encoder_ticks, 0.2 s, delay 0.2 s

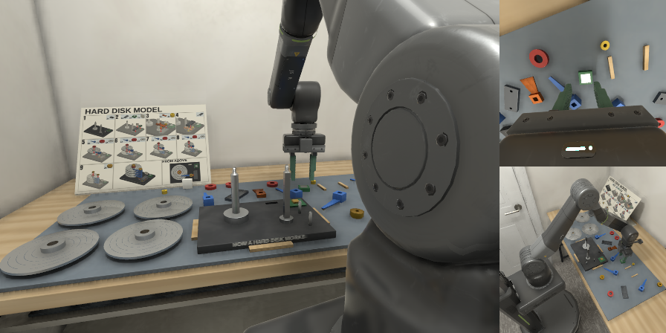R joints 14 51 78 1 52 7, 582 -197 56, 0 1 -100, -37 -93 -1, 42. Torso joints 476. Base. Camera -23 175 261, 92 -32 -24, -34 -94 -3
2208,2630,2930,2055,2634,2129,42,476,0,0,2048

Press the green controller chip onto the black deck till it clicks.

2218,2648,2914,2052,2629,2121,42,476,0,0,2048
